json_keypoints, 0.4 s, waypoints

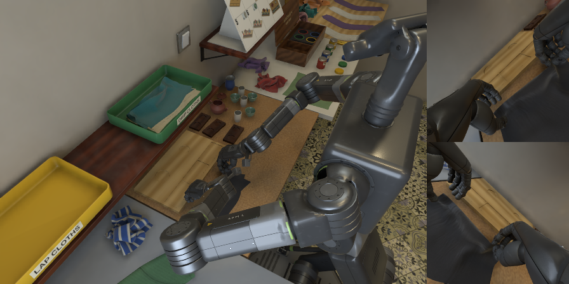R 410 -93 38, 3 3 -100, 98 18 4, 0, tips 17 49 120, 25 59 125, 4 55 123, -12 53 122, -27 55 110. L 420 86 46, 3 -4 -100, -98 19 -4, 35, tips 14 -22 124, 21 -72 125, 4 -72 125, -13 -72 121, -27 -74 109. Base. Camera 49 643 1047, 35 -60 -72, -87 -50 0
{"right": {"points": [406.1, -97.2, 157.8, 400.2, -95.2, 37.6, 419.9, -91.6, 38.3], "thumb": [17.4, 49.2, 120.5], "index": [25.1, 58.7, 125.0], "middle": [3.8, 55.1, 123.4], "ring": [-12.4, 53.0, 121.8], "little": [-27.1, 55.1, 109.6]}, "left": {"points": [415.7, 90.3, 166.2, 392.7, 91.1, 45.2, 446.4, 80.6, 47.4], "thumb": [14.5, -22.1, 124.3], "index": [21.2, -71.9, 125.0], "middle": [4.1, -72.0, 125.1], "ring": [-12.7, -72.3, 121.4], "little": [-27.4, -74.4, 109.4]}, "base": [0.0, 0.0, 0.000]}

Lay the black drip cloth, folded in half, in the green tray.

{"right": {"thumb": [19.5, 71.5, 107.3], "index": [20.4, 40.0, 116.9], "middle": [4.4, 49.2, 120.5], "ring": [-12.4, 52.9, 121.8], "little": [-27.0, 55.1, 109.6]}, "left": {"points": [417.0, 90.3, 168.2, 393.2, 91.4, 47.2, 448.5, 80.5, 49.4], "thumb": [15.4, -21.7, 124.3], "index": [21.2, -71.8, 125.0], "middle": [4.1, -72.9, 125.1], "ring": [-12.7, -72.6, 121.4], "little": [-27.4, -74.5, 109.3]}}
